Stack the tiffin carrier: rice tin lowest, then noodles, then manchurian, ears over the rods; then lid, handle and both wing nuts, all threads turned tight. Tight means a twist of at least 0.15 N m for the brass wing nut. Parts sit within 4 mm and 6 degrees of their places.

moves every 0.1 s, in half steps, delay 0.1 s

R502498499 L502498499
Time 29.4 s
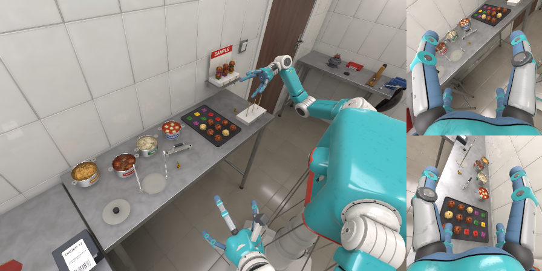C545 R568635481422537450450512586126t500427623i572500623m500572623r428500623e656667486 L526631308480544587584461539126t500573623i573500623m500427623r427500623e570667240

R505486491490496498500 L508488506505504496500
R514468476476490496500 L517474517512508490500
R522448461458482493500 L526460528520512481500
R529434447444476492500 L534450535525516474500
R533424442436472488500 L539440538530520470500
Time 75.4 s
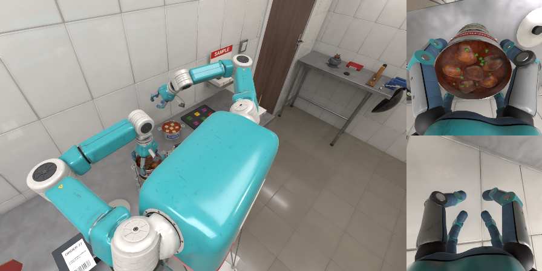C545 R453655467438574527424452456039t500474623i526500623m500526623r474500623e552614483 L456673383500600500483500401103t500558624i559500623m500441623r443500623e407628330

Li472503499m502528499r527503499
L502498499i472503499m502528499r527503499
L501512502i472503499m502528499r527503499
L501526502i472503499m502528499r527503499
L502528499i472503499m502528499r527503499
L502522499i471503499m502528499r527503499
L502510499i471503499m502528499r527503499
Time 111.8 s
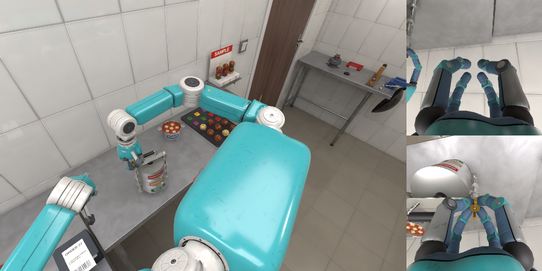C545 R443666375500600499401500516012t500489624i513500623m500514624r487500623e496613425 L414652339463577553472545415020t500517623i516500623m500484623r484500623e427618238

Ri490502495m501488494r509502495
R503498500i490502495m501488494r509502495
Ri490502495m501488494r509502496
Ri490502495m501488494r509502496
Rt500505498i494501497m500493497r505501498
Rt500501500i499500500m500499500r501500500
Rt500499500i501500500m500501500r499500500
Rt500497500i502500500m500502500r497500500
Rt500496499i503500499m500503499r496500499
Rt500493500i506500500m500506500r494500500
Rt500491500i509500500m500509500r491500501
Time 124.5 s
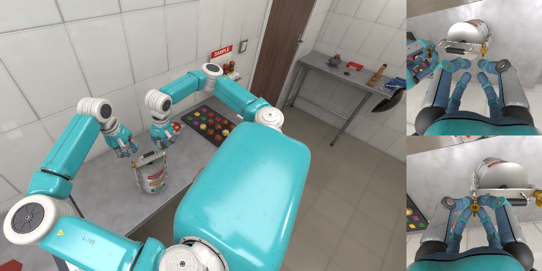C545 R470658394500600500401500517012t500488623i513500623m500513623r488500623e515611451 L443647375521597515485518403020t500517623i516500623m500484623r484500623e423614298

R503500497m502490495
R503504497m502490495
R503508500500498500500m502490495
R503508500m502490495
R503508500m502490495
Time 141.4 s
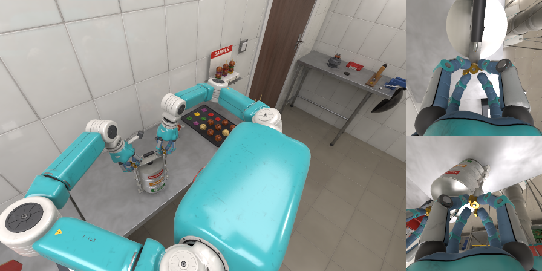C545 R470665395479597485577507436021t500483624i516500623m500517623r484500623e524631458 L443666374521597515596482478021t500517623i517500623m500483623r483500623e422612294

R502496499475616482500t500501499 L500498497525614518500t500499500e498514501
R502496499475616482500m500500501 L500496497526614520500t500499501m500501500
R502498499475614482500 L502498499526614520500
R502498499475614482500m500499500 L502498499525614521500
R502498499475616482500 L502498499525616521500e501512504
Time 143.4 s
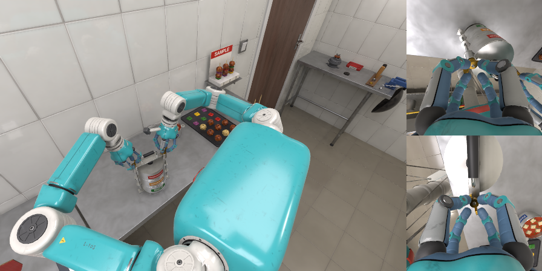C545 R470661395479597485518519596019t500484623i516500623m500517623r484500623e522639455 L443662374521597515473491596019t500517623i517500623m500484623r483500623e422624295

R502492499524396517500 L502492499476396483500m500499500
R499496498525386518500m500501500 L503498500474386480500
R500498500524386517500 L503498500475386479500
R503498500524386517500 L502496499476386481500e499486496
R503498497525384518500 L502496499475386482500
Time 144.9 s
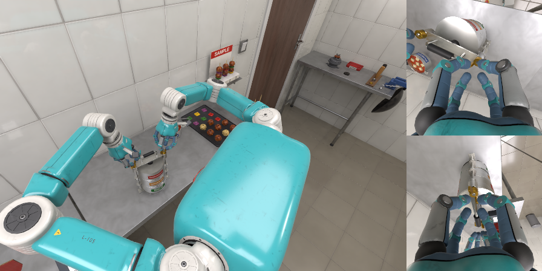C545 R470658395479597486483482403021t500483623i516500623m500517623r484500623e523631457 L443660374521597515530508405020t500517623i517500623m500483623r483500623e422611294

R502498499525386518500 L502498499475386479500
R502496499525386518500 L502496499475384482500
R503496497525384518500 L503498497475386482500
R502498499525384518500 L502496499475386482500
R502498499525386518500 L502498499475384479500e506474501
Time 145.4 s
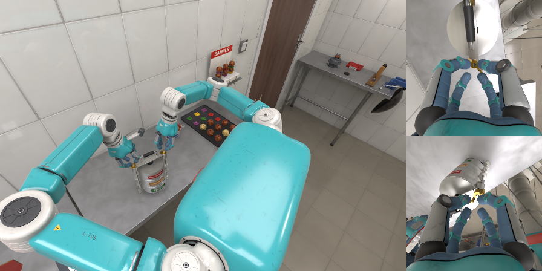C545 R470658395479597485579508440021t500483623i516500623m500517623r484500623e523629457 L443659374521597515597482483020t500517623i517500623m500483623r483500623e423605293

R502498499520412515500 L502496499482410484500
R502498499509456508500 L502496499491458492500
hold
L503498500
hold
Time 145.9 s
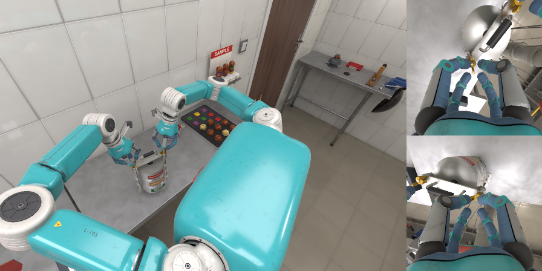C545 R470659394479597485598522499021t500483623i516500623m500517623r484500623e523628458 L443659374521596515586474545020t500517623i517500623m500483623r483500623e424601293

R504510499500502500500 L503512497
R504532499499504498500 L503536497501504502500
R503536500493530495500 L503538500506530508500
R502518499485570489500 L503520500514570514500
R503502497479600484500 L502502499522598518500
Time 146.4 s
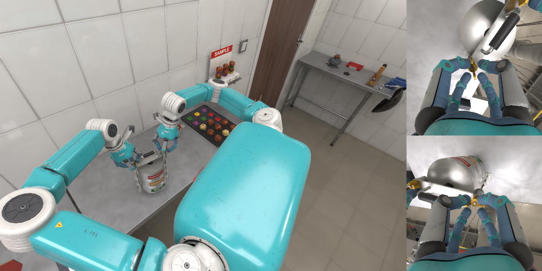C545 R470664395479597485597520489021t500483623i516500623m500517623r484500623e524632458 L443665374521597515590475536020t500517623i517500623m500483623r483500623e423605294

R502498499478610482500i501500500 L502496499524610519500e497516500
R502498499475614482500 L502496499524614519500
R502498499475616482500r500500499 L502498499524616519500i499500500
R502498499476616483500 L502498499525616518500r501500500
R502496499478616482500 L502498499525616518500i498500500e497516497
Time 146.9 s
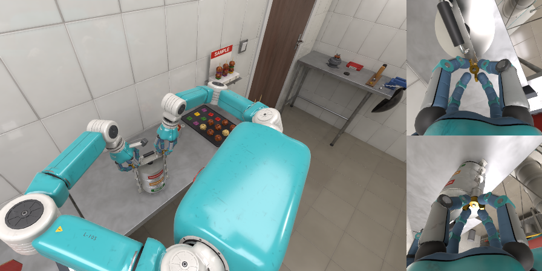C545 R470665395479597485542495409021t500483623i517500623m500517623r483500623e524635457 L443666374520597515578493438020t500517623i518500623m500483623r483500623e422611294

R502496499475614482500 L503496497524614519500i498500500
R503498500475614482500i499500500 L503496497525614521500
R503498500475616482500r500500501 L502498499526614520500
R502498499475616482500 L502498499524616519500e500514503
R502498499475614482500 L502498499524616519500
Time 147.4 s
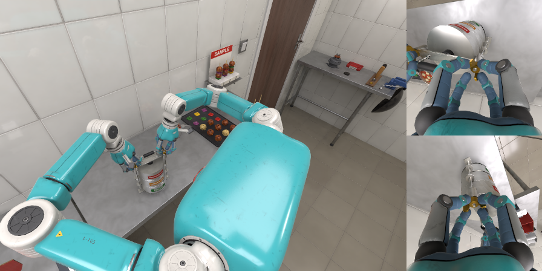C545 R470665395479597485439475425021t500483623i517500623m500517623r483500623e523638456 L443666374521597515481519404020t500517623i517500623m500483623r483500623e421616294

R503498500475614482500 L502498499525614521500
R502498499475616482500e500498500 L502498499526614520500e500510497
R502498499476616481500 L502498499525616518500
R502496499475614482500r501500499e500500500 L502496499524616519500
R502496499476614483500 L502498499525614521500
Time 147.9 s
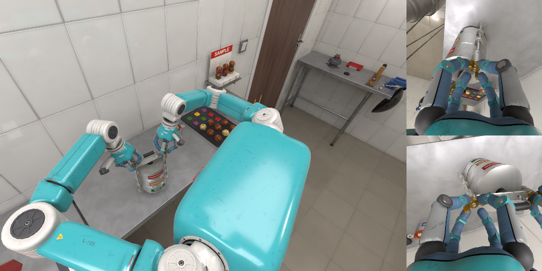C545 R470665395479597486405483525021t500483623i517500624m500517623r483500624e523639455 L443666374521597515405524478020t500517623i517500623m500483623r483500623e421619294

R502496499476616483500i499500499r502500499 L503498500526614520500
R503498497475616482500e503494503 L502496499525616518500e498508501
R502498499475616482500 L502496499524616519500
R503496500475616482500 L504496499525614521500i499500499
R502484499481590487500r501500500 L503484497520590515500
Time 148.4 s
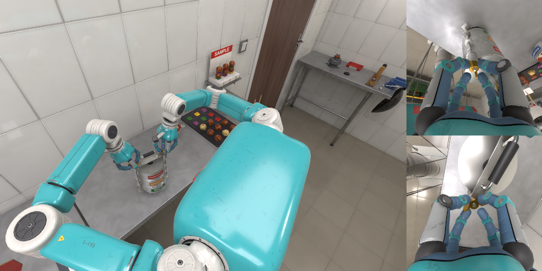C545 R470665395479597485478510597021t500483623i517500623m500517623r484500623e523639455 L443666374521597515437502577020t500517623i516500623m500483623r483500623e421622295

R502462499492544494500e490474500 L503462497511544507500
R502456499504486502500r499500500e491470502 L502458499497486497500i501500500e500472500
R502474499515428511500e497478503 L502476499485430489500
R502492499521396516500e503490503 L502492499478396482500
R503500500525386518500 L502498499474386480500
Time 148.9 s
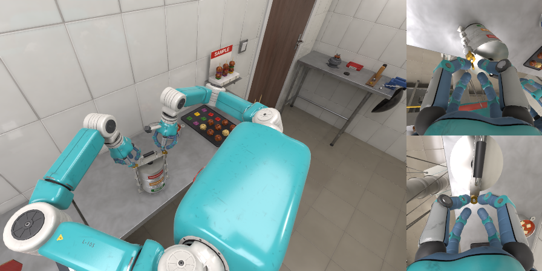C545 R470658394479597485494514599021t500483623i516500623m500517623r484500623e521635455 L443660374520597515450497587020t500517623i516500623m500483623r484500623e422619295

R502498499525384518500 L502496499475386482500
R502498499525384518500 L503498500475384482500
R502496499525386518500 L502496499475384482500e500486497
R502498499525386518500 L502498499476386481500
R502498499524384517500 L502496499476386481500e501482494
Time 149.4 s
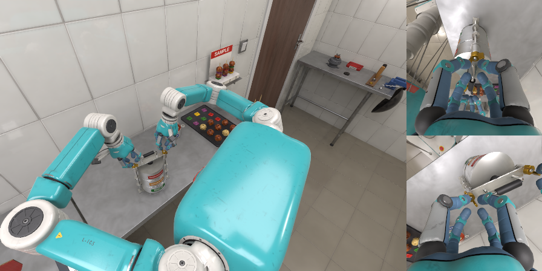C545 R470658395479597486410486541021t500483623i516500623m500517623r483500623e522633456 L443660374520597515402521495020t500517623i516500623m500483623r484500623e422616294

R502498499524384517500 L502498499474384480500
R502496499525384518500 L503496500474384480500
R503496500525386518500 L503496500476386481500e502482499
R503498500525386518500 L502498499476386481500
R503498497525384518500 L502496499475384482500
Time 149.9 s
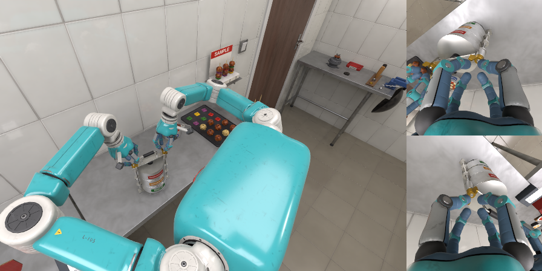C545 R470658395479597486426475437021t500483623i516500623m500517623r483500623e522631457 L443660374521597515465522409020t500517623i516500623m500483623r484500623e422611294

R502498499524384517500 L502498499475384482500e503478497
R502496499524384517500 L502498499476386481500
R502496499524386519500 L502496499476386481500
R502498499524386519500 L502496499475384479500e506474501
R502498499525384518500 L502496499476384481500
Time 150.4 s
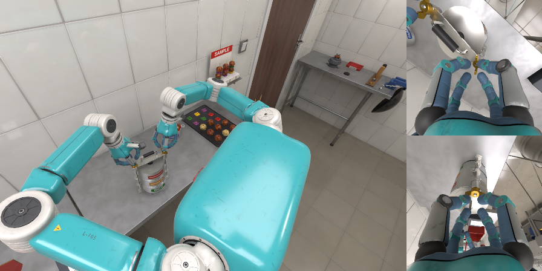C545 R470658395479597485526491404021t500483623i516500623m500517623r483500623e523630457 L443660374521597515567497426020t500517623i516500623m500483623r484500623e423606294

R502496499525384518500 L502498499475386482500
R502496499525386518500 L503498497474386480500
R502498499525386518500 L503496500476386481500e508472501
R502498499520410515500 L502496499483410486500
R502498499509456508500 L502496499491456492500
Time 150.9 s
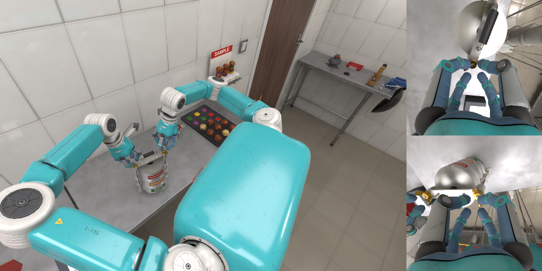C545 R470658395479597486596518479021t500483623i516500623m500517623r483500623e523628457 L443660374521597515593476526020t500517623i516500623m500483623r484500623e425599294

R502496499501488502500
hold
R503498500
R504512499500502500500 L503512497501502502500
R503536497500506500500 L502536499501506502500
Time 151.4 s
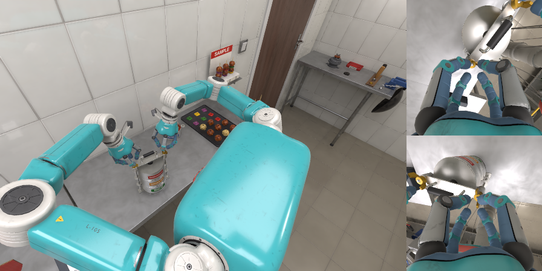C545 R470658395479597485598521499021t500483623i516500623m500517623r483500623e523628458 L443660374521597515586474545020t500517623i516500623m500483623r484500623e425597294

R502538499495522497500 L500538500504522505500
R500518500489546493500 L500518500509548508500
R502502499488560492500 L502500499513560510500
R503498497488558492500 L503498497513558510500
R503498497488554492500t500501500 L503498497512556511500e499504498
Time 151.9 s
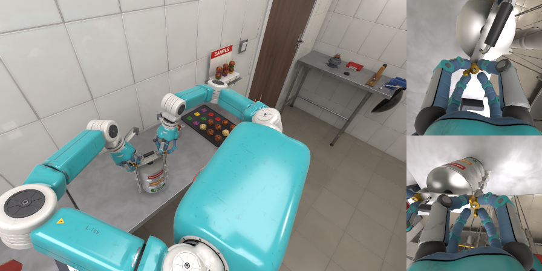C545 R470665395479597485594516469021t500483623i516500623m500517623r483500623e524633458 L443666374521597515596477515020t500517623i516500623m500483623r484500623e424603295

R503498500488554492500 L502498499510554510500
R503498500488554492500m500499500 L500496497512554508500
R502498499488554492500 L500498497512554508500
R502498499488554492500t500501500 L502498499510552510500
R503496500490552490500 L502498499510552510500
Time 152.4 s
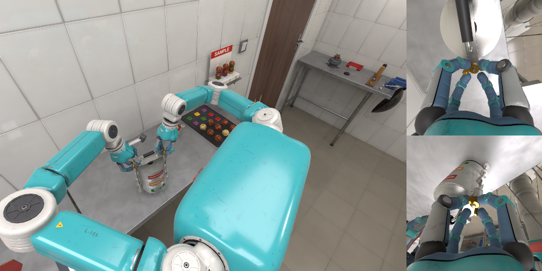C545 R470665395479597485567503426021t500483623i516500623m500517623r483500623e524634457 L443666374521597515592486463020t500517623i516500623m500483623r484500623e423606294

R502496499490552490500 L502498499513554510500
R502498499488554492500 L502498499512554508500
R503498497488554492500 L502496499512554508500e500504503
R502498499488554492500 L502498499510554510500
R502498499488554492500 L500498497510552510500
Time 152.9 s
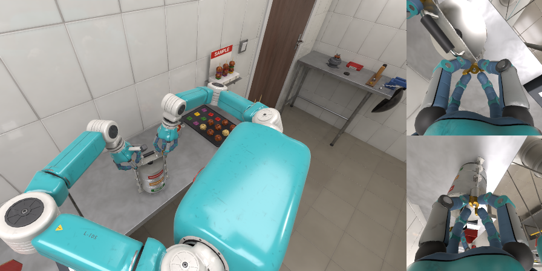C545 R470665395479597485522490403020t500483623i516500623m500517623r483500623e524636457 L443666374521597515563498422020t500517623i516500623m500483623r484500623e422608294

R502498499488552492500 L502498499512552508500
R502498499488552492500 L502496499512554508500
R502496499488554492500t500501499 L502498499512554508500t500499500
R503496497490554490500 L502498499513554510500m500501500
R502498499490554490500 L502496499513554510500e500500500
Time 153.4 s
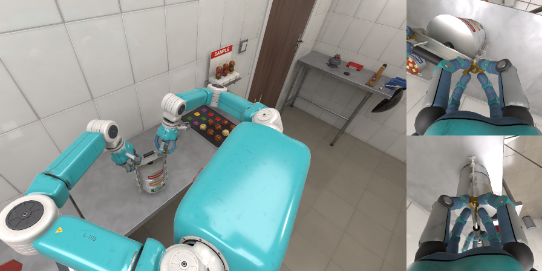C545 R470665395479597485472479406020t500484623i516500623m500517624r483500623e524637457 L443666374521597514517511402021t500517623i516500623m500483623r484500623e422611294

R502498499488554492500 L502496499510552510500t500499500
R502496499489554493500m500499499 L503496500510552510500m500502500
R502496499491546495500 L502498499511546507500
R502496499493532495500 L502498499507532505500
R502496499495522497500t500501500 L502498499505522503500
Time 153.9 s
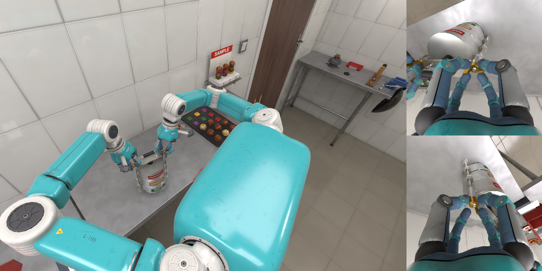C545 R470665395479597485430475433021t500483623i516500623m500517623r483500623e523639456 L443666374521597515469521407021t500517623i516500623m500482624r484500623e422613294

R502496499496518498500m500498499 L503498500505518503500m500503499
R502498499496518498500 L502498499505518503500
R502498499496518498500 L502498499503518503500
R502496499495518497500 L502498499503518503500m500503498
R502496499496518495500 L503498500504518502500m500504498
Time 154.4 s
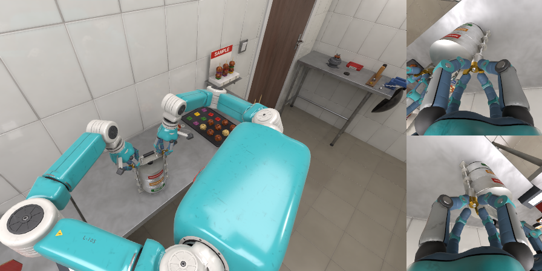C545 R470665395479597485419474448021t500483623i516500623m500518623r483500623e523639456 L443666374520597515452523416021t500517623i516500623m500482624r484500623e422614294

R502498499497518497500m500497498 L503498497505518503500
R502498499496518498500 L503496497505518503500
R502496499496518498500m500497499 L502498499503518503500m500504498
R502496499496520498500 L502498499503518503500
R502496499496520498500 L503498497505518503500
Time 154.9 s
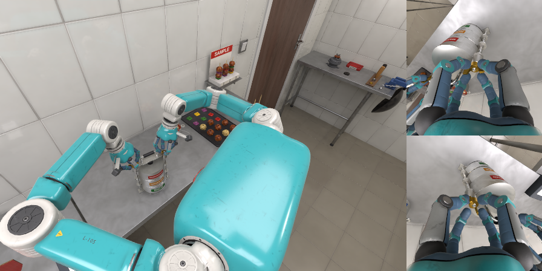C545 R470665395479597485411475463021t500483623i516500623m500517623r483500623e523640455 L443666374520597515438524426021t500517623i516500623m500482624r484500623e422615294

R502498499495518497500t500502499 L503498497505518503500t500499499m500505498
R502498499495518497500 L502496499504518502500
R503496500497518497500m500497499 L503496497504520502500
R503496500497520497500 L503498497505520503500
R502498499496520498500 L503498497504518505500
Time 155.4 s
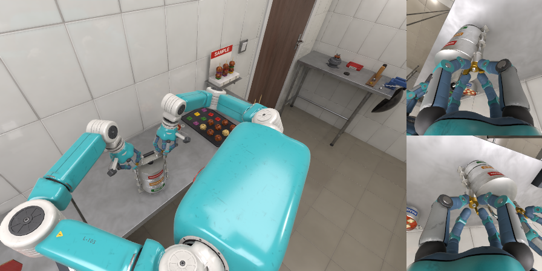C545 R470665395479597485405476479021t500483623i516500623m500517623r483500623e523640455 L443666374521597515426525438021t500517623i516500623m500482624r484500623e421616294

R503498500496518498500 L503496497503518503500m500506497e501494504
R503496500496518498500m500496498 L503496497503520503500t500499500
R502498499496520495500t500503499e500492503 L503498497505520503500
R502498499496520495500 L503496497505518503500
R502496499501494502500m500496499e502506499 L502496499499496498500
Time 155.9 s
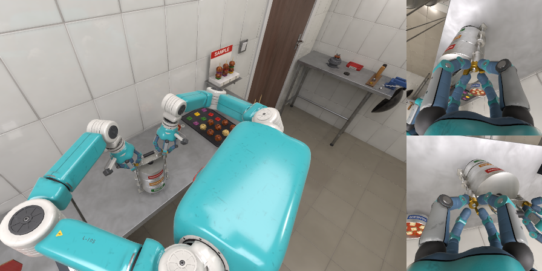C545 R470665394479597485402478497021t500483623i516500623m500517623r483500623e523640455 L443666374520597515416525453021t500517623i516500623m500483623r484500623e421616294

hold
Rm500496499 Lm500506497
R503498497500502500500 Lm500506498
hold
R502498499499506498500
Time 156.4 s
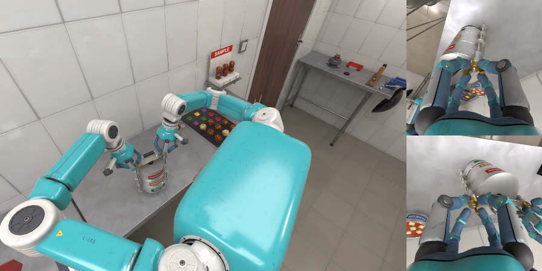C545 R470665394479597485403478494020t500483623i516500623m500517623r483500623e523641455 L443666374521597515417525451020t500517623i516500623m500483623r484500623e422616294

R502498499496518498500
R502498499493532495500 Lt500498499
R502498499492538494500
R502498499492534494500
R502498499495526497500
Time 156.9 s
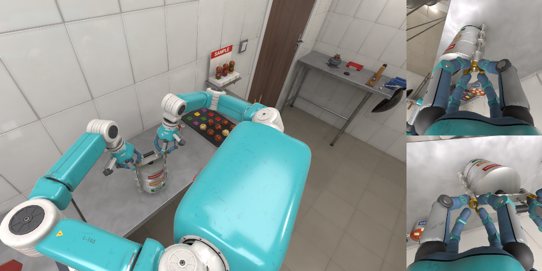C545 R470665394479597485403481514021t500483623i516500623m500517624r483500623e523641455 L443666374521597515417525451020t500517623i516500623m500484623r484500623e422616294

R502498499496518498500t500504498m500495498
R502498499500496500500
hold
hold
hold
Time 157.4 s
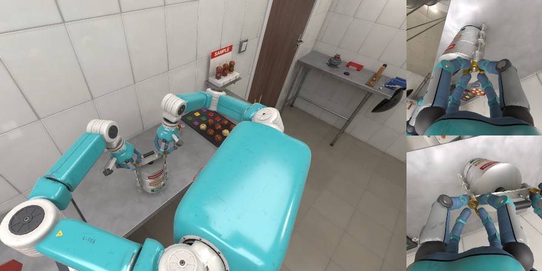C545 R470665394479597485404482521020t500483623i516500623m500517623r483500623e523642455 L443666374521597515417525451020t500517623i516500623m500484623r484500623e422616294

Lt500498500
R502496499501498502500t500499498i505500500m500500498r496500500 L502496499500496500500t500503500i505500500m500501498r495500500
R502496499507476505500t500495498i507500500m500505498r493500500 L502496499495476497500t500507500i507500500m500496498r493500500
R502494499511454507500t500494499m500506499 L502494496491458492500t500508499m500495498r493500500
R502484499507466505500t500494500m500507500 L503488497494466492500t500505500m500494499
R500474500504488502500t500497501m500505501 L502480499497484497500m500495501
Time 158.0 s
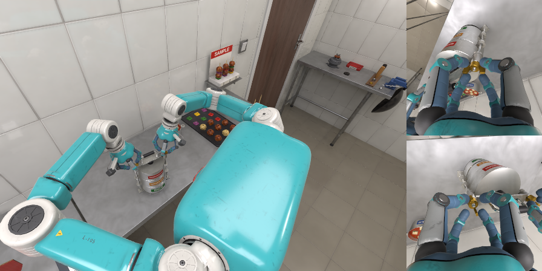C545 R470665394479597485402479503027t500479622i522500623m500519621r478500623e523641455 L443666374521597515427525436028t500522623i522500623m500481621r478500623e421615294

R501460502t500499501m500502501e494464505 L502466499
R503450503m500501501e499446511 L499456496m500498502
R506448523508498506500e511446517 L490452485505496503500
R508450548516494513500 L480452472512490505500
R512462565521492516500 L470458457518486506500
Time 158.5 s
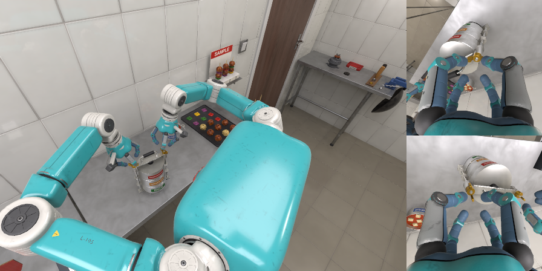C545 R470655397477597488403476496035t500476623i523500623m500524623r476500623e523630457 L441657373520597517433526431035t500524623i523500623m500476623r476500623e421610292

R512474575525492518500 L461464446522484505500
R512482578528492521500 L456472440525486508500
R511486579528490521500 L452480438526488510500e502496392
R512490581529486520500 L452486438529494513500
R513494579529482520500 L452488438530500514500
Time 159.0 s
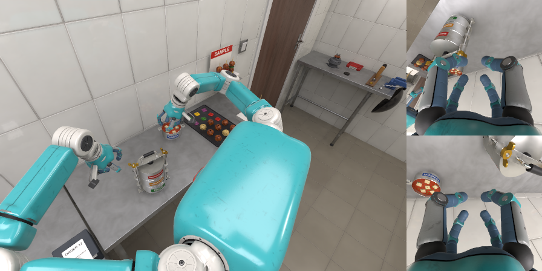C545 R472648418460591507410462481035t500476623i523500623m500524623r476500623e538624466 L430649359509592539440536429035t500524623i523500623m500476623r476500623e420608266

R512496575529482520500 L453492440530504514500
R513498572528484518500e580508515 L457494445528508516500
R510498559523486515500e567510510 L463496455521508513500
R507498543517490512500 L473496468516506510500
R503498523 L486498483509504505500
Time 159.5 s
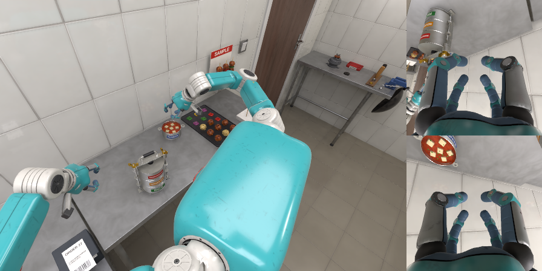C545 R474647438443579521422455457035t500476623i523500623m500524623r476500623e559625471 L418647344500579561432545442035t500524623i523500623m500476623r476500623e427611240

R501498507503498503500 L496498493
R500498500
R502498499500500500500
hold
hold
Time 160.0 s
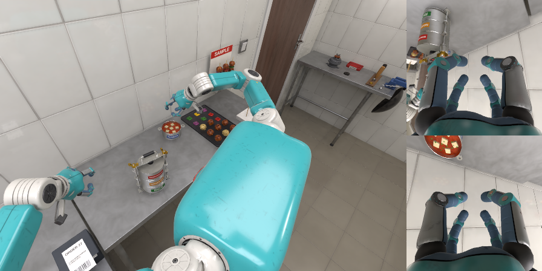C545 R475647442440576523424455453035t500476623i523500623m500524623r476500623e563625471 L416647342499577564430545445035t500524623i523500623m500476623r476500623e428612236

hold
hold
hold
hold
hold
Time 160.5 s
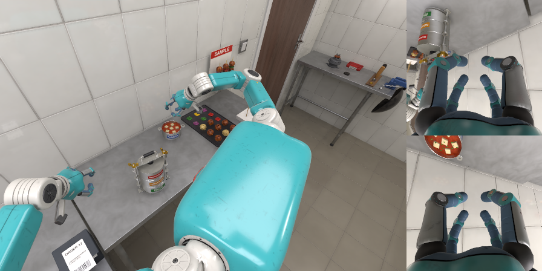C545 R475647441440576523424455453035t500476623i523500623m500524623r476500623e562625471 L416647342499577564430545445035t500524623i523500623m500476623r476500623e428612236

done
